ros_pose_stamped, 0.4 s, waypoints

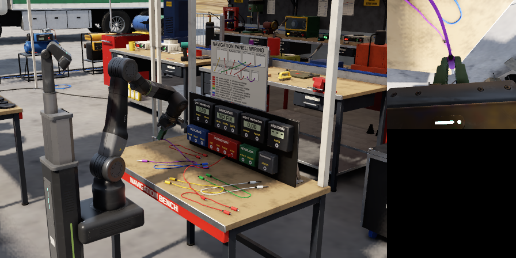R 445 170 165, -20 46 -87, -91 -41 0, 12. Base. Camera -794 -1802 878, 57 77 -28, 81 -59 0
pose: {position: {x: 0.4447, y: 0.1698, z: 0.1645}, orientation: {x: -0.810, y: 0.526, z: 0.216, w: 0.142}}
gripper: {position: 0.0117}
base: {forward: 0.0000, left: 0.0000, turn_left: 0.000}

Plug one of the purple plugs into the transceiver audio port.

pose: {position: {x: 0.4819, y: 0.0874, z: 0.2129}, orientation: {x: -0.676, y: 0.688, z: 0.186, w: 0.186}}
gripper: {position: 0.0000}
base: {forward: 0.0000, left: 0.0005, turn_left: 0.000}
